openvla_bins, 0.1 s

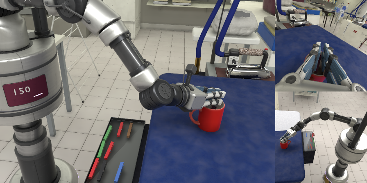R 259 17 873, 81 3 58, 51 44 -74, 10. Camera 1471, 1 -86 -51

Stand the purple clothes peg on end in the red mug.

128 129 129 128 128 128 1
